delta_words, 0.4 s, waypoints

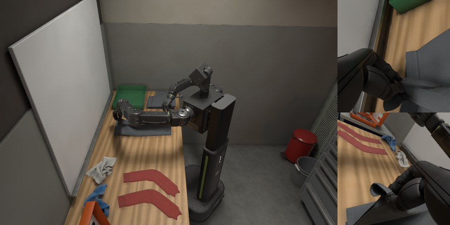R 15 1071 1459, 1 95 -31, -64 -23 -73, 0, tips 13 29 104, 18 40 105, 4 42 107, -11 38 102, -24 40 92. L -381 1151 1469, 0 98 -20, 71 -14 -69, 0, tips 14 -27 104, 18 -40 105, 4 -37 105, -11 -38 102, -24 -40 92. Base. Camera 1254, 1 59 81, 100 -2 0

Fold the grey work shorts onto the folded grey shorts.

R right 1 down 1 away 1 tipaway 0t506539477i496478487m501484491r500500499 L right 1 down 1 tipaway 1 open 1t505460477i497522487m501509493r500500500l500500500 B500500500
